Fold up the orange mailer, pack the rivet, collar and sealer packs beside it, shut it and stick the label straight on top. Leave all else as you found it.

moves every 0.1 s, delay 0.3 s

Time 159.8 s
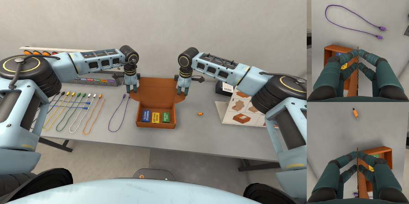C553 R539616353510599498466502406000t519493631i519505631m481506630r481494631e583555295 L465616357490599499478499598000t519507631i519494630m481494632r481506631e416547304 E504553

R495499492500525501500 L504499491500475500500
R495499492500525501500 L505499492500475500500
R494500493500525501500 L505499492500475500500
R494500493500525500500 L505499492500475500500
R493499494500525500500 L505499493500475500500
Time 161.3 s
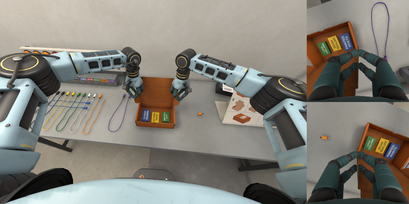C553 R531615346502600491402500481000t519493631i519505631m481507630r481494630e583556295 L471615350497600492405500531000t519507631i519494630m481494632r481506631e416545304 E504553

R495508481517513500500e522500488 L502507480516487497500
R496509480518510501500m500471480r500527482e521500488 L502508480518490497500
R497512480520507501500 L501511480519493497500
R498514479522504500500 L500514478521496497500e479511490
R499516478522502499500e511505491 L502516476521499497500e474544487
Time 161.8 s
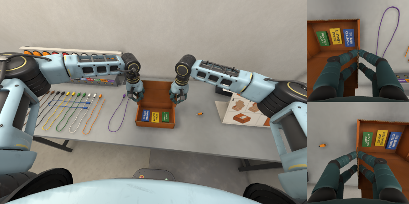C553 R529617342501600508400501505000t519493631i519505631m481507631r481494630e591557291 L473618345500600508400500508000t519507631i519494630m481494632r481506630e409544301 E504553

R499517480522501499500e514509489 L501516479521500497500e473575481
R499516482521500499500 L499515483521499498500e476587474
R499516483520499500500 L497515486521498498500e484579470
R499517484519499500500 L497515487520498499500e490566469
R499518485519500499500 L497515488520499499500e492556467
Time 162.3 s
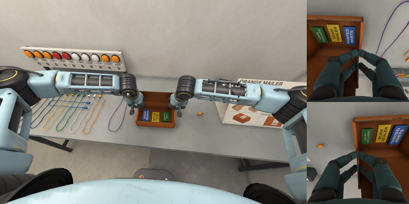C553 R528624334503592539400499510000t519493631i519505631m481507630r481494630e597559287 L474624337504592538400502505000t519507631i519494630m481495631r481507631e399562296 E504553

R499516487516500499500 L497513489517499499500e495544470
R499510491511500499500 L497508492512499499500e497528479
R500506495506500500500
L499501498
R501502499
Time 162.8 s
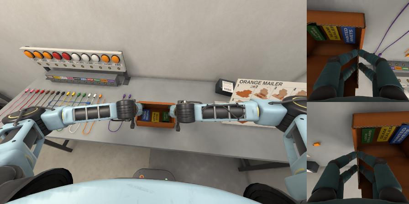C553 R528630330503581559400498509000t519493631i519505631m481507630r481494630e598565285 L473630333505581558400503504000t519507631i519494630m481494631r481507630e396583284 E504553

hold
Lt500483491i500523486m500528483r500476485
Lt500493497i500510495m500512494r500489495
Lt500501500i500499500m500499500r500501500
Lt500503500i500497500m500497500r500503500
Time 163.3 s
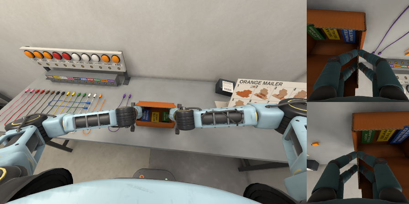C553 R527630329503579561400497508000t519493631i519505631m481507630r481494630e598566285 L473631333505579561400503504000t519507631i519494630m481494631r481507630e396585283 E504553

Lt500504500i500496500m500496500r500505500
Lt500512500i500487500m500486499r500513500
Lt500513499i500489500m500488499r500511500
Lt500509499m500492499
Lt500502500i500496500r500503500
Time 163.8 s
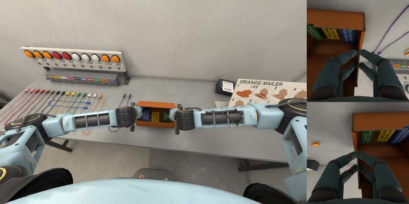C553 R528630329503579561400498509000t519493631i519505631m481507630r481494630e598566285 L473630333505579561400503504009t519514631i519488631m481487632r481513631e396585283 E504553

Rt500520489m500470480r500526483 Lt500498500
L500499498
L500495492t500499500
L499490483e497503495
L499485474498500500500e497503494
L498482469495500501500e497502495
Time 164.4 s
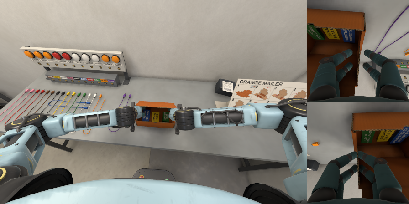C553 R528630329504579561400498509000t519493631i519505631m481507630r481494630e598566285 L473630333505579561400503504025t519521631i519480631m481479631r481520631e396585283 E504553

L495483472492500501500
L491487477489500501500
L478491487486500501500
L463495495484500501500
L451498502481500502500
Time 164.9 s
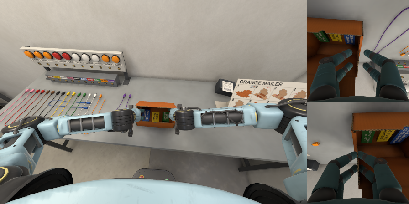C553 R528631329504579561400498509000t518493631i519505631m481507630r481494630e598566285 L472625323504582557400503504025t519521631i519480631m481479631r481520631e394585281 E504553

L445500508479500502500
L456495525481501502500
L473488544485501501500
L488482559488502501500
L497480567489502501500
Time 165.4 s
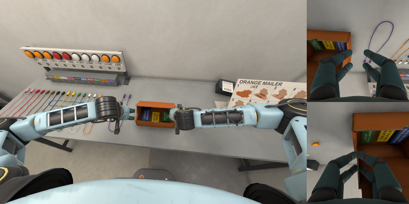C553 R528631329504579561400498509000t518493631i519505631m481507630r481494630e599566285 L455624322502594535400501504025t519521631i519480631m481479631r481520631e383575274 E504553

L510482568485502502500
L525486565480501502500
L543493552479501502500
L558500537480501502500
L567506519486501502500
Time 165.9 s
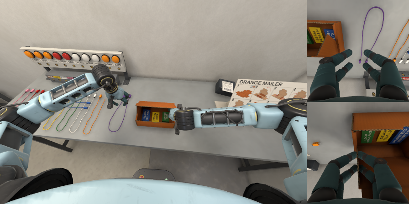C553 R528631329504579561400498509000t519493631i519505631m481507630r481494630e599566285 L453617349502599511400501506025t519521631i519480631m481479631r481520631e398574290 E504553

L571511505491500502500
L563515494
L551518486499500501500
L535519482
L520518481500500500500
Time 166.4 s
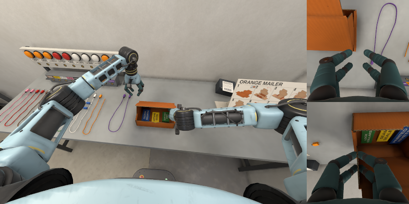C553 R528631329504579561400498509000t518493631i519505631m481507630r481494630e598566284 L477620357500599489400501506025t519521631i519480631m481479631r481520631e428572304 E504553

Rm500470479 L509513485
hold
hold
L500501497
hold
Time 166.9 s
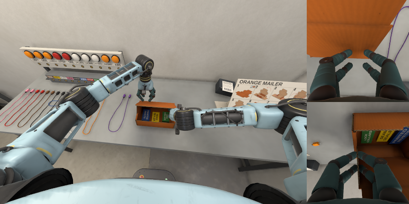C553 R528631329504579561400498509000t518493631i519505631m481507630r481494630e598566284 L486626352499599489400500506025t519521631i519480631m481479631r481520631e432575304 E504553

hold
Rt500513494i500480489m500480489r500517491 Lt500499501
Rt500502499i500496499m500496499r500503499
Rt500498500i500502500m500502500r500498500
Rt500497500i500504500m500504500r500497500
Rt500493499i500510499m500508499r500493499
Rt500484500i500518499m500516500r500484500 Lt501499500
Rt500488500i500514499m500512500r500486500
Rr500491500 Lt501500500
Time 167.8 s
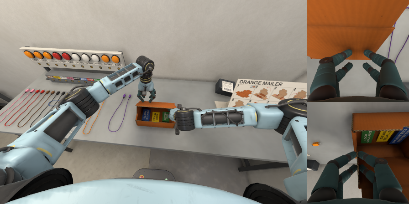C553 R528631329503579562400498509006t519488631i519510632m481511631r481490631e598566284 L486626352499599489400500507024t518520631i519480631m481479631r481520631e432575304 E504553

Rt500499500i500502500r500497500
hold
R499497496
R499493488
R498487479499500500500
R497483471496500500500
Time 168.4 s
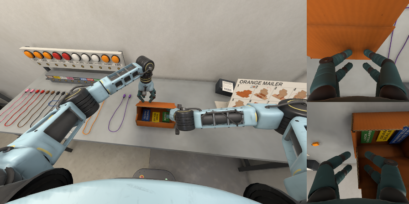C553 R528631329503579562400497509031t519476631i519523631m481523631r481477631e598566284 L487626352499599489400500507024t519520631i519480631m481479631r481520631e432576304 E504553

R498482469493500500500 Lt500500499
R502485472490500501500
R512488479488500501500
R528493486485500501500
R543496492483500501500
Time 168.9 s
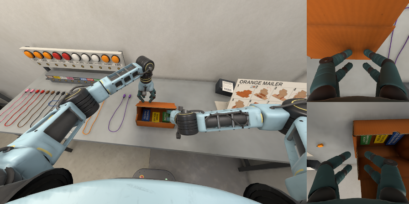C553 R527625319503582557400497509030t519477631i519523631m481523631r481477631e600564283 L487626351499599489400500507024t519520631i519480631m481479631r481520631e432576304 E504553

R553499496480500502500 Lt500501501
R553499508480501502500
R541496531483500501500
R527493555487500500500e492488513 L499503498501501500500
R516493570488500499500 L499511496503502499500
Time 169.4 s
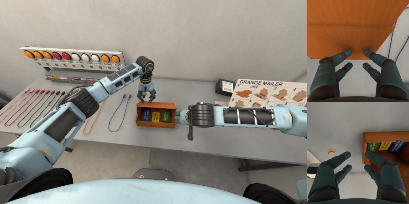C553 R541624315501593538400498509030t519477631i519523631m481523631r481477631e613558270 L486626352499599489400500507025t519521631i519480631m481479631r481520631e432576304 E504553

R508497577489500499500 L498519492504503499500
R502504579488500500500 L498525487506502499500
R495512577488500500500 L498527484506501499500
R489518574488500500500 L498527485506500499500
R480520565489500500500 L498524488505500499500t500500501
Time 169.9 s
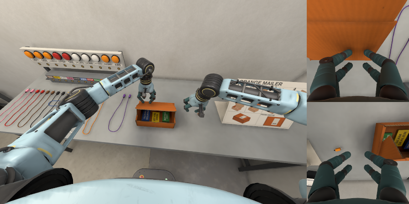C553 R551622339501598518400500509030t519477631i519523631m481523631r481477631e605556280 L487629350499600492400500509024t519521631i519480631m481479631r481520631e429578302 E504553

R461522546492500501500 L498516492i500499501
R443521525495500500500
R432519507e429510517
R432516497 L499502497501500500500t500501500
R443512493 Li500501500
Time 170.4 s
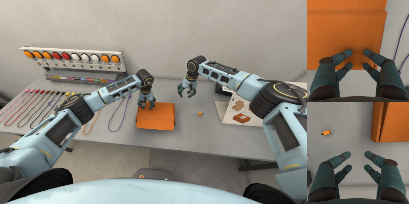C553 R544630365499600501400499510030t519477631i519523631m481523631r481477631e575562297 L486638346500600499400500509024t519520631i519479631m481479631r481520631e425583299 E504553

R458508493 L500501498
R475504495 Li500501499
R488502497 Lt500501500
hold
Lt500502500
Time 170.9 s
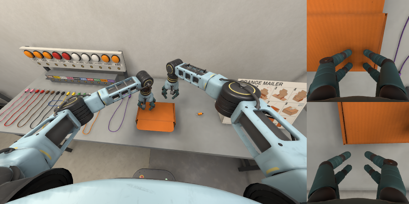C553 R521635366500600500400500509030t519477631i519523631m481523631r481477631e557564300 L486639346500600500400500509025t519520631i519479631m481479631r481520631e425583299 E504553

hold
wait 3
R501499497
hold
hold
R500499498 Li500500501
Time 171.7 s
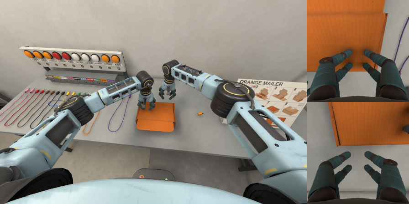C553 R519636365500600500400500509030t519477631i519523631m481523631r481477631e556564300 L486639346500600500400500509024t519521631i519480631m481479631r481520631e425583299 E504553

hold
hold
R492506495500499500500 Lt500501501i500499500
R486513493500498500500 L500500496
R486518494 L502500485t500499500
R491517495 L504501470501500500500
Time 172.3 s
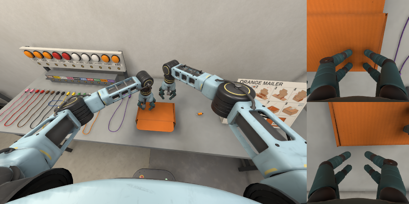C553 R519636365500600500400500509030t519477631i519523631m481523631r481477631e556565300 L486639346500600500400500509025t519521631i519480631m481479631r481520631e425583299 E504553

R496512496 L506501453502499499500
L508500442503499499500
L509500435503499499500
L509500433503499500500e486510488
L508501435504499500500
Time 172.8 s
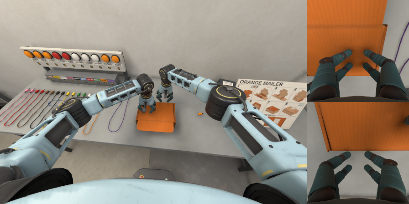C553 R515642364500600500400501508030t519477631i519523631m481523631r481477631e552568299 L488639336500600501400500509025t518521631i519479631m481479631r481520631e420586296 E504553

Ri500501500 L505502440507499499500
Rt500501500 L503505450509500499500e492516485
L501508461510500499500e494524479
L500513475507500499500e497522480
L500518486
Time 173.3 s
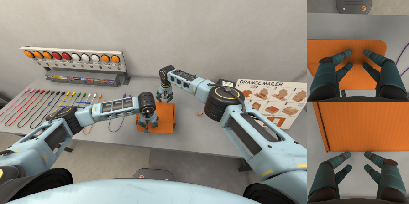C553 R515643364500600500400500508030t518477631i519523631m481523631r481477631e552568299 L491640312501600509400500508025t518520631i519479631m481479631r481520631e415591291 E504553

L500524494
L500529497
L500533498r500501501
Ri500501501 L500534499
L500523501m500499501r500502501
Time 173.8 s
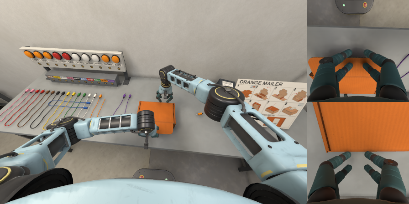C553 R515642364500600500400500508030t518477631i519523631m481523631r481477631e552568299 L491646304502598517400501508025t519521631i519479631m481480631r481520630e414597285 E504553

L500508503500500500500
L500490506m500499501r500502501
L500478508
L501469513
L502467517
